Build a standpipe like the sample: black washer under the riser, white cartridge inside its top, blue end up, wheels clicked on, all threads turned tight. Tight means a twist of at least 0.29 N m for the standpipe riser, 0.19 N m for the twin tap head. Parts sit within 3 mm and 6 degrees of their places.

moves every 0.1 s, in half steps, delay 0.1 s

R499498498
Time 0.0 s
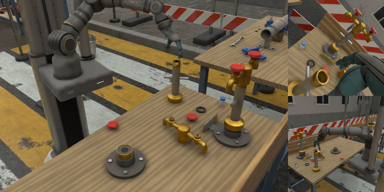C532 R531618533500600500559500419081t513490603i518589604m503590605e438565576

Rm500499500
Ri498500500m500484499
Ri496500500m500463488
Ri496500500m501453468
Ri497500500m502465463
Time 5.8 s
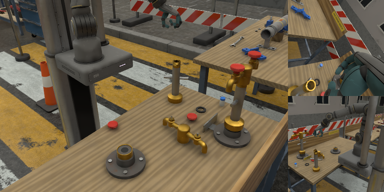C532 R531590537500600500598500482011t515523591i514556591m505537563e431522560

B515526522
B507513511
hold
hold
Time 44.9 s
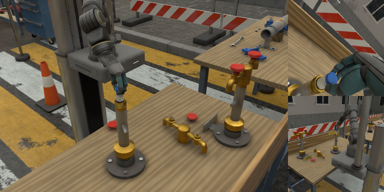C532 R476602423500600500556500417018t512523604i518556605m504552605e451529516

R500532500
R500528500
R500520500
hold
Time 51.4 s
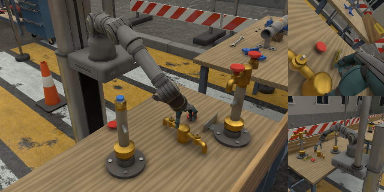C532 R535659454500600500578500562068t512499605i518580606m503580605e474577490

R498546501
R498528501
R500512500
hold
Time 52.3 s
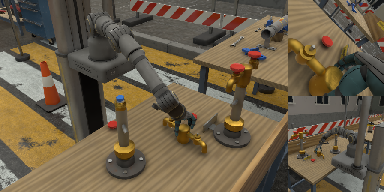C532 R535668454500600500578500563065t513500605i518578606m503577605e475584490

Rt500502500i500497500m500495500
Rt500502500i500497500m500495500
Rt500502500i500497500m500495500
Rt500502500i500497500m500495500
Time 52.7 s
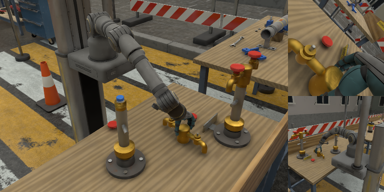C532 R535668454500600500578500563057t513503605i518575606m504571605e475584490

Rt500502500i500497500m500495500
Rt500502500i500497500m500499500
Rt500502500i500497500
Rt500502500i500496500
Rt500502500i500496500
Rt500503500i500501500
hold
Rt500503500
Rt500503500
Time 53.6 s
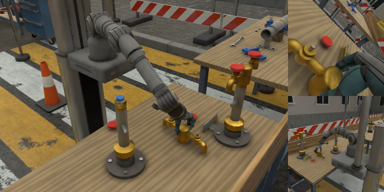C532 R535668454500600500578500562049t513508605i518571606m503569606e475584490

Ri500501500
Rt500503499i500498499m500498499
Rt500512499i499492500m500495499
Rt501521496i499486498m500492498
R500486500t501522496m500491498
R497466499t502524495i500485497m500489498
R489432493500504500500
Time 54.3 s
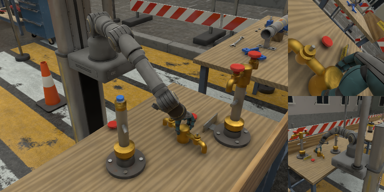C532 R535668454500600500578500563044t513511605i518568605m503567605e475584490

R473398485500506500500i500485498e480412503
R457372478500510500500
R444368472500514500500
R439370469500518500500
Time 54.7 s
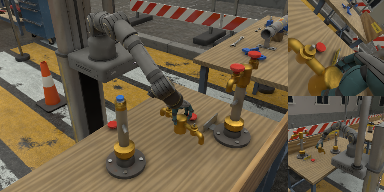C532 R530651451500600500581500559044t513511605i518568605m503567605e472571490

R434374467500520500500
R434374467500524500500
R433376465501524502500
R433378465501526502500
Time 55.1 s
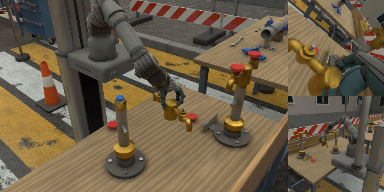C532 R519629445500600499588500548044t513511605i518568605m503567605e463555493

R433378465500526500500
R432380466502526499500
R429382465502526499500
R423386461500524500500
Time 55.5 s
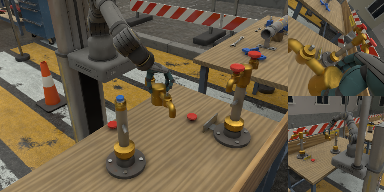C532 R507609439500600500594500534044t513511605i518568605m503567605e456545498

R419392456500524500500
R411404450500522500500
R402418445500518500500
R400448446500514500500
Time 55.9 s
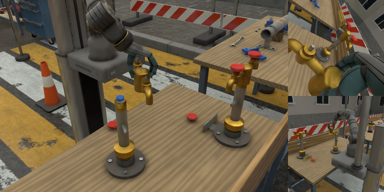C532 R492591431500600500598500520044t513511605i518568605m503567605e451542499

R411484452
R436508466
R465510481
R487504494
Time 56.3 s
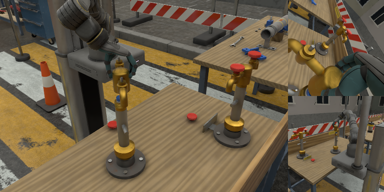C532 R478589423501600500599499515044t513511605i518568605m503567605e446549494

hold
hold
Rt500524495m501490498
hold
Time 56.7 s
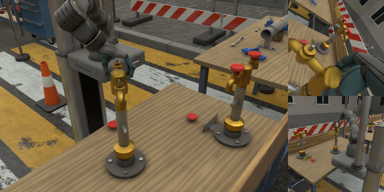C532 R477589423500600500599500515044t513511605i518568605m503567605e445551493

hold
R501496504
hold
hold
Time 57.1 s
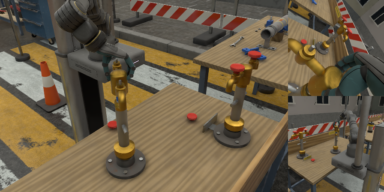C532 R477589423500600500599500515044t512511605i518568605m503567606e445550493

hold
R500516500500482500500
R498536501500468500500
R498546501500470500500
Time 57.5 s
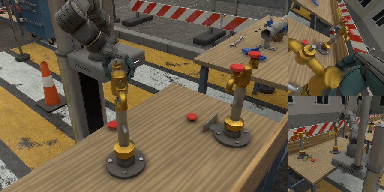C532 R477591423500600500598500521044t512511605i518568605m503567606e446551493

R498540501
R499530503
R500524504
R501514502
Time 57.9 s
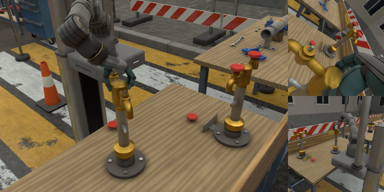C532 R477599423500600500595500531044t512511605i519568605m503567606e446557489

R501504502500506500500t503524495i498485497
R503502501501536502500
R503502501501572502500
R501502502500600500500
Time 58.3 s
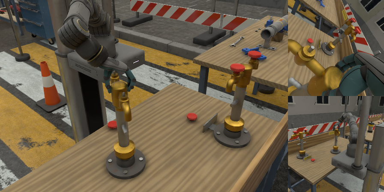C532 R477600423500600500598500520044t511510604i517567605m503566605e445554491

R501502502500610500500
R501502502500614500500
R501502502500616500500
R501502502500616500500t505525495i500487498m501491498
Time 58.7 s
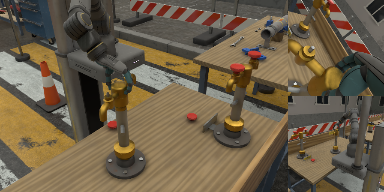C532 R477600423500600500590500456044t511510604i517567605m503566605e445536505

R501502502501616502500
R499504503501616502500
R501502502500612500500
R503500501497580499500
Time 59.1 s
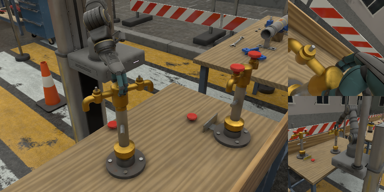C532 R477600423499600500540501408044t513511604i518568605m503567605e452528518

hold
R504500500500514500500
hold
hold
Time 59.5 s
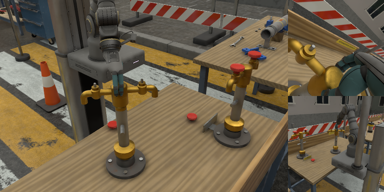C532 R476600423500600499514499401044t513511604i518568605m503567605e458527522

R504502500t502519497i499488498m500492498
R504508500t501507500i500495500m500497500
Rt500499500i500501500m500501500
R503510503
R503510503t501499500i500502500m500502500
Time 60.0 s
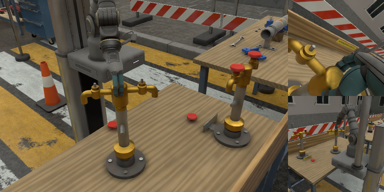C532 R477600423500600499514499401047t512509604i518569605m503568605e458528521

R503508501t501498500i500502500m500502500
R503506501t500494500i500504500m501504500
R503502501498500501500t500490500i500510500m501510500
R501494504482500498500t500487500i500514500m501515499
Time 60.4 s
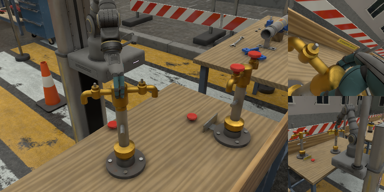C532 R477602423500600500514500401055t513506605i518573605m503572606e459528521

R503484507462500495500t500485499i500511500m500516500
R509478512446500493500i500508499
R517476517437500492500
R525476516436498490500e530494553
